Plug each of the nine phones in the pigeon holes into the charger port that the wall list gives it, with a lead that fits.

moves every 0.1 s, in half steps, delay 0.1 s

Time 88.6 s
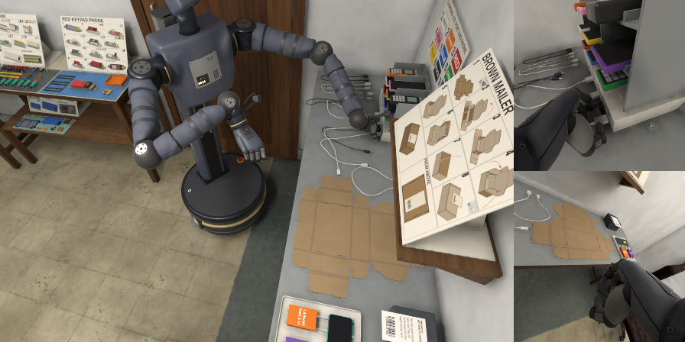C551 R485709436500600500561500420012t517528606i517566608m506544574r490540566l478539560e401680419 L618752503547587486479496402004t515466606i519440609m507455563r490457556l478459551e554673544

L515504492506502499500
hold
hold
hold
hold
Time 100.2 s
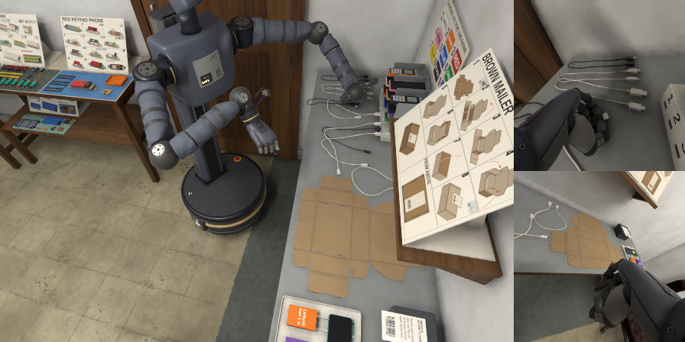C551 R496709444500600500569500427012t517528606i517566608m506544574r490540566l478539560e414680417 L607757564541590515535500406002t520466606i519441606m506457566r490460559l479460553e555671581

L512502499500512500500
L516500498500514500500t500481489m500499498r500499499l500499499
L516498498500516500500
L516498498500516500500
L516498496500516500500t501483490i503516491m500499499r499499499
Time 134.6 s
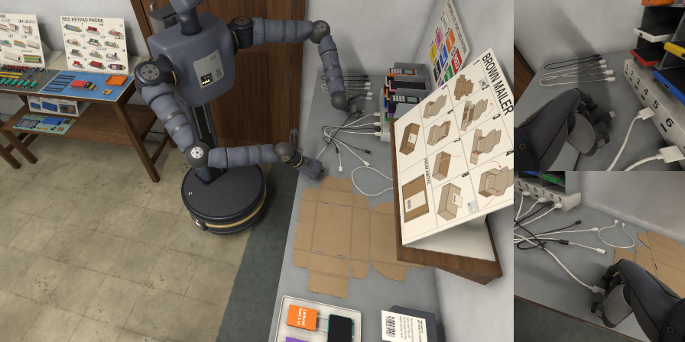C551 R541757458510594533596500471002t518535606i519557607m506546562r489543556l478542551e434703437 L604755542552586496492500400005t520468607i519442609m506454563r489457556l478458550e555668578

hold
Ri501494497
hold
Rt500504498i501495498 Lt500492496i501508496
R500502500t500501499i500498499 Lt500497499i500503499
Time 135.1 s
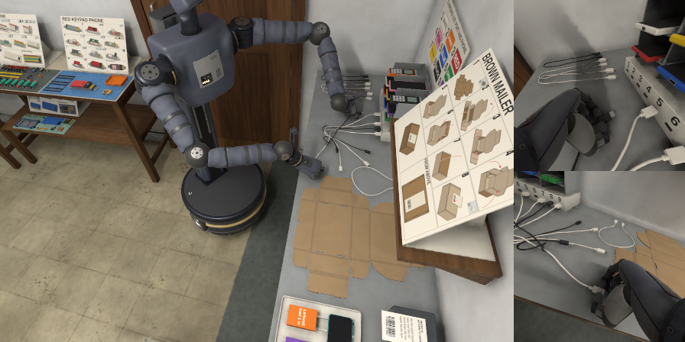C551 R541757459510594533595500470002t518534606i518557608m506546562r489543556l478542551e433703437 L604757542552585496492500400005t520468607i519442609m506454563r489457556l478458550e555670577

R500504500t500499500i500501500 Lt500501500i500499500
Rt500498500i500502499 Lt500502500i500498500
Rt500496500i500503499 Lt500504501i500497500
Rt500495500i500504499 Lt500505501i500496500
R500496500t499493500i499508500m500499505r500498504l500499504 L500496500t498505499i499493499m500501505r500502504l500501504
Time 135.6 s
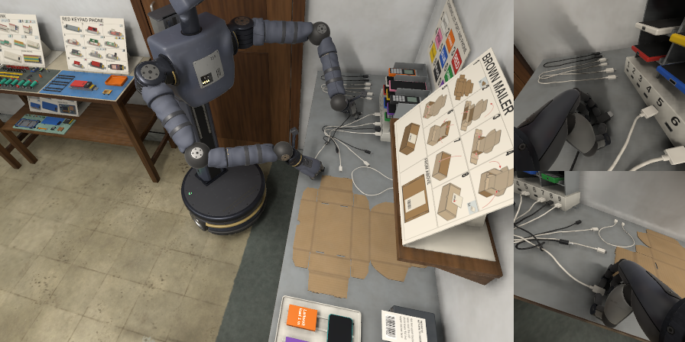C551 R541757459510594533595500470006t518532606i518560607m506546562r489543556l478542551e433703437 L604757542552585496492500400010t520471608i518439609m506454563r489457556l478458550e555670577

R500474498t499493501i499506501m500499506l500499503 L502478500t498502499i499493499m500501506r500501504l500501503
R497448495t499497501m500498508r500498507l501498506 L506458499t498499499i499497499m500500506r501502507l501502506
R486428491t500501500m500499507r500500504l500500503 L519456492498506500500t499497499m500500506r500501504l501501502
R473416490t500502500r500500504l500500503e476474469 L534468486499510502500i500502500m500501505r500500503l500500502
R464410488m500500503l500500502 L547484481500512502500m500501504r500500502l500500502
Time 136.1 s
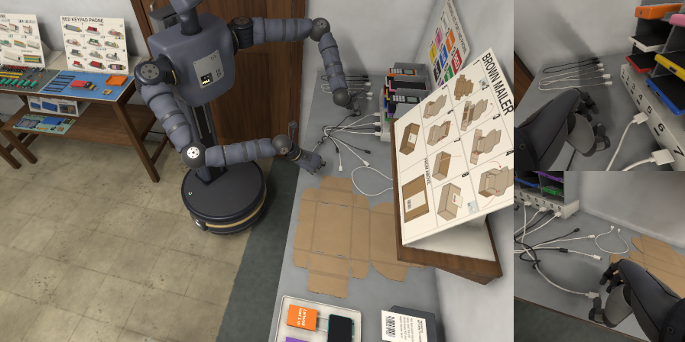C551 R539745457510594533595500470014t517526606i517567608m506543572r490541563l478540557e432699434 L607749541551586494489500401014t518473607i517433608m506455571r490459562l478460556e555667579

R457408485500502500500t500501500r500500502 L550494478500514502500i500501500r500500502
R450410481499508502500m500500501r500500502 L546500479500514502500r500500502
R441416477497512503500l501500501 L541500482500510500500r500500502l501500502
R431428469493520504500r500499501 L524498490500506500500
R425438462491526506500 Lr500501501
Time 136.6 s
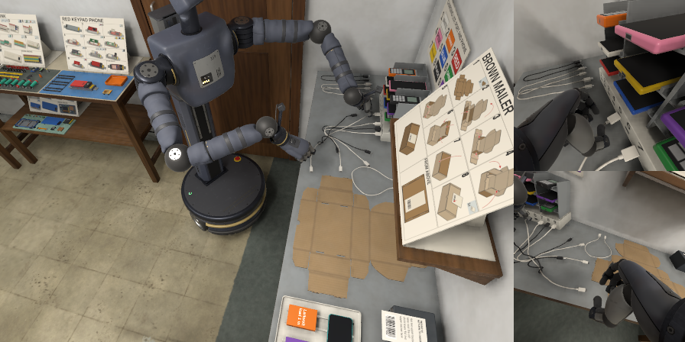C551 R526722452512595529593500463013t517527606i517567608m506543574r490541566l478540559e422691424 L619748536549587489479500402012t518472606i517434608m506456574r490459565l479461559e556666575

R422446459491532506500l500499501
R422452459489534507500e452476479
R422458459490534509500
R427460460492532508500
R441466467494526508500
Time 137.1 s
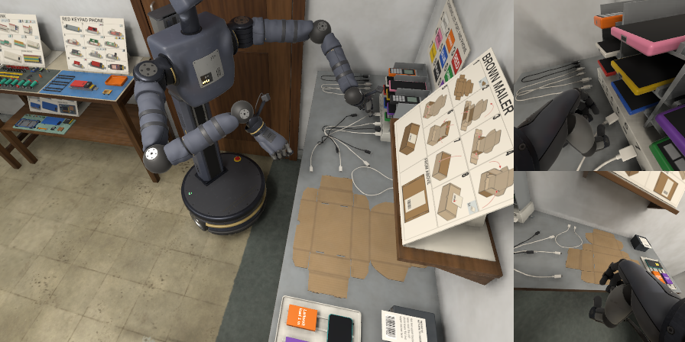C551 R505709441514598517578500437013t517528606i517567608m506543574r490540566l478539560e408683417 L619748536549587489478500402012t518472606i517434608m506456574r490460566l479460559e556666574

R458476477496520507500
R477488489
R493496496499504502500
hold
hold
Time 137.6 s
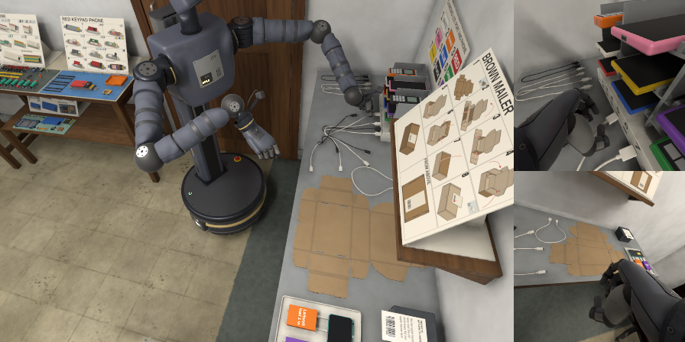C551 R497704437513598512570500428013t517528606i517567608m506543574r490540566l478539560e403679415 L619748535549587489478500402012t518472606i517434608m506456574r490460566l479460559e556666574

L507510496t500499500
L513520493t500497499i501504499r500500499
L511524493t500498500i500502500r501500500
L505520497t500496499i501504498m500500499r500500499l500500499
L502512500t500501500i499500500m500500501r500500501l500501500
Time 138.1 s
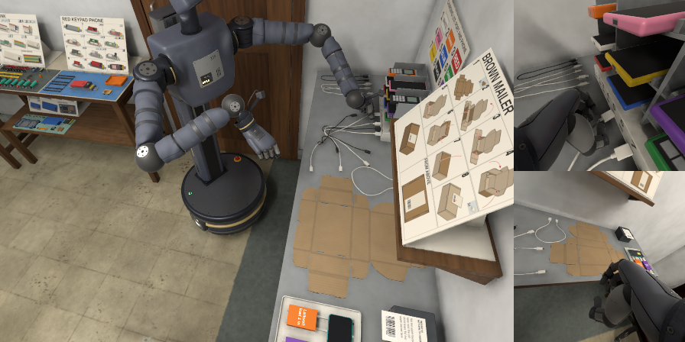C551 R497704436512599512570500428013t517528606i517567608m506543574r490540566l478539560e403679415 L621752534549587489478500402008t518470606i518437608m506456574r490460566l479460559e556669571

Lt500501501i500499501m500500501
Li500499501m500500501l500500501
hold
Lt500496500i500504500
Lt500495500i500505500
Li501505500r500500499
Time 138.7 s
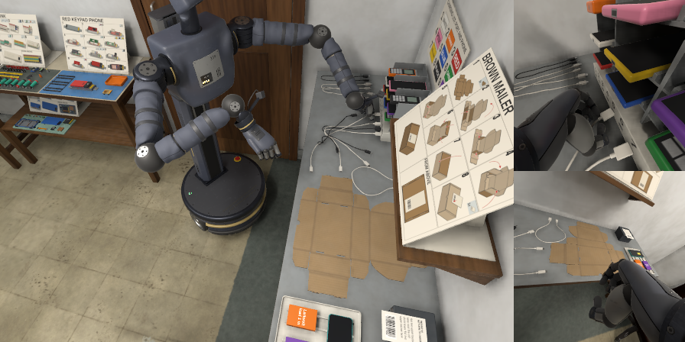C551 R497704437512599512570500428013t517528606i517567608m506543574r490540566l478539560e403679415 L621753534549587489478500402006t518468607i518438608m506456574r490460567l478461560e555670571

Li500500499
Lt500499500
Lt500498500i500499500
hold
Lt500497499
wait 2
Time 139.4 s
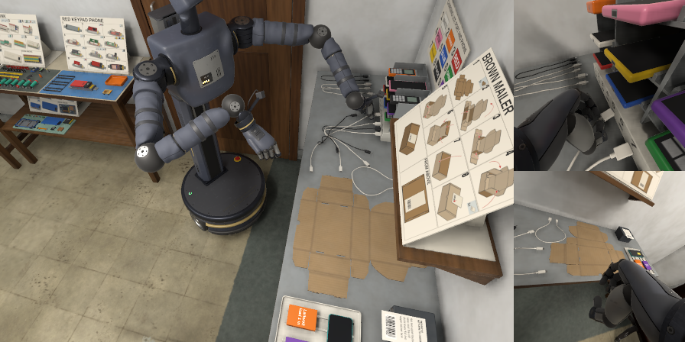C551 R497704437512599512570500428013t517528606i517567608m506543574r490540566l478539560e403679415 L621753534549587489478500402001t518463607i518439608m506456574r490460566l478461560e555670571

Lt500499498i500504498
Lt501493495i502510495m500500497r500500498l500500497
Lr500500497l501500497
L500500502m500500497r500500497
L501500504t501491495i501511494m500500497r500500497l501499497
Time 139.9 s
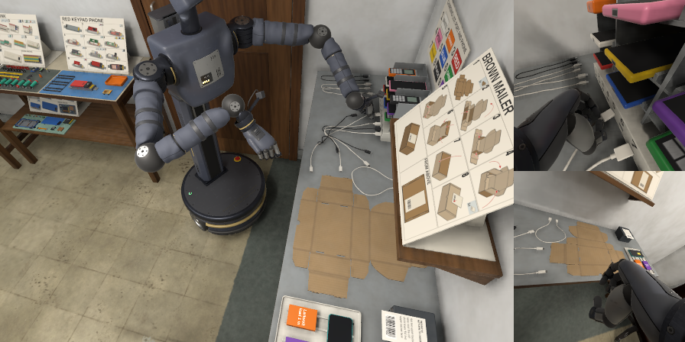C551 R497704437512599512570500428013t517528606i517567608m506543574r490540566l478539560e403679415 L621753535549587489478500402000t518462605i519440608m506456572r490460564l479461558e555670571

L504502507t501489494i502513493m500500497r500500497
L504502509t501488493i502514492m500500497r500500497l500500498
L508500506t502487493i503515491m500500497r500500497l500500498
L512500497t502486492i500517489m500500497l500500498
L513500493t503484491i501518488m500500497r500499497l500499498
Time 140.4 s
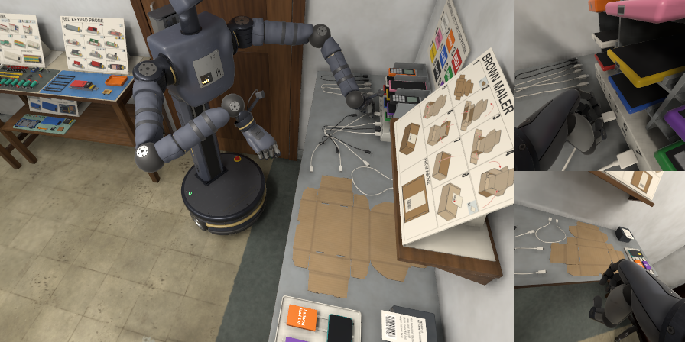C551 R497704437512599512570500428013t517528606i517567608m506543574r490540566l478539560e403679415 L622754537549587489479500402000t517461604i521440608m507456568r490460560l479460554e555670572

L513500493t504484490i503519487m500500497l500499498
L517498492
L518500490i504519488m500499498r499499499l500499499
L516500490
hold
